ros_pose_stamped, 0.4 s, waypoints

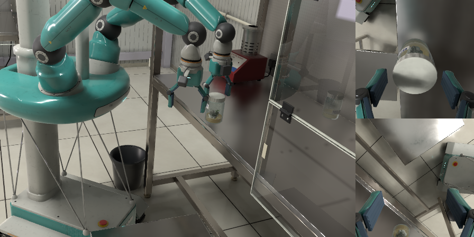R 569 -200 911, 0 0 -100, -99 -14 0, 90. L 594 79 865, 0 0 -100, 71 70 0, 79. Camera 911 -1287 1414, -29 86 -43, 93 36 9
right_pose: {position: {x: 0.5691, y: -0.2004, z: 0.9110}, orientation: {x: -0.756, y: 0.655, z: -0.001, w: 0.001}}
right_gripper: {position: 0.0899}
left_pose: {position: {x: 0.5936, y: 0.0792, z: 0.8650}, orientation: {x: 0.387, y: 0.922, z: -0.001, w: 0.002}}
left_gripper: {position: 0.0794}

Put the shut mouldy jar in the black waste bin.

right_pose: {position: {x: 0.5692, y: -0.2005, z: 0.9110}, orientation: {x: -0.756, y: 0.655, z: -0.001, w: 0.001}}
left_pose: {position: {x: 0.5935, y: 0.0794, z: 0.8554}, orientation: {x: 0.386, y: 0.922, z: -0.001, w: 0.003}}
